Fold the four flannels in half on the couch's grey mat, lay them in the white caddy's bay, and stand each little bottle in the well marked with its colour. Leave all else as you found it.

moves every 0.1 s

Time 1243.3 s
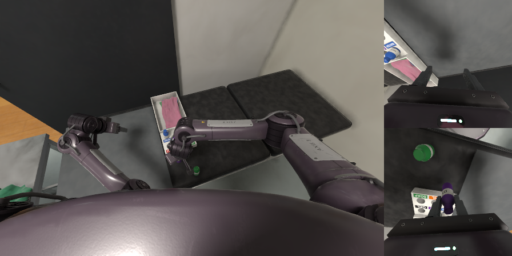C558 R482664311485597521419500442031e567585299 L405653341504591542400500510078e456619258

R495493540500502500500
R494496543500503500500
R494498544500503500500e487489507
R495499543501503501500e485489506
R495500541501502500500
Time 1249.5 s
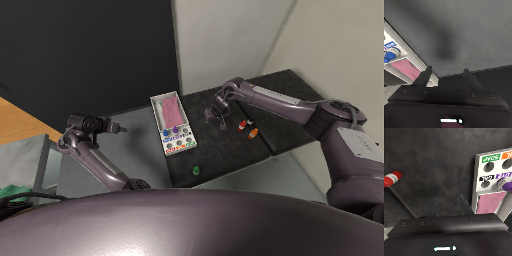C558 R532659359494597525403500477049e593572296 L405653341504591542401500510078e456619258

R554500505500508500500
R553499505500508500500
R551500505500508500500e519493488
R548503505500507500500e515493490
R545505504500507500500
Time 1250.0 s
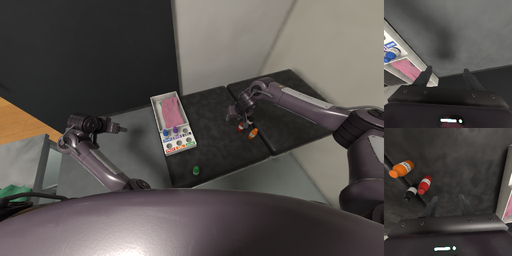C558 R558659362497597526400500491052e605569288 L405652341504591542401500510078e455619258

R539508503500506500500
R531512503500505499500
R523516502501504499500
R516519501501503500500
R510520500500502500500
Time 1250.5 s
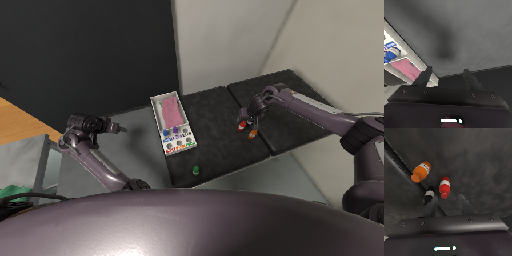C558 R577668364500597526400500501052e608572284 L405653341504591542400500510078e455619258

R505519499500501500497
R502517499
R500516499
R499512499
R500509498
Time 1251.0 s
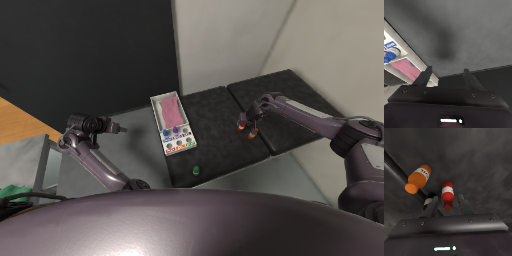C558 R579677364500597526400500502049e605576285 L405653341504591542400500510078e455619258

R500505499
R499503499
hold
hold
R500499499500500500497
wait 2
